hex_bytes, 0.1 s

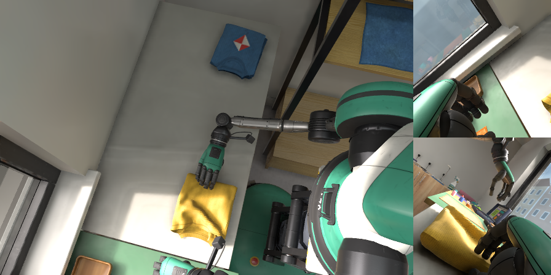R 15 1171 239, -20 76 -62, -24 -65 -73, 21, tips 15 26 124, 21 62 125, 4 62 125, -12 60 122, -28 63 109. L -95 1038 -25, -13 99 3, 96 13 -25, 28, tips 15 -25 124, 21 -68 126, 4 -68 125, -12 -69 122, -27 -70 110. Base. Camera 1199, 0 94 33, 100 0 0

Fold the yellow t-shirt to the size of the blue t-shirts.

7F67F280A800800800DDC8008008008007EC8008007EC8008007E87F47FF7EC800800800800800800800B57800800800800800800800800800800800800800800800800800800
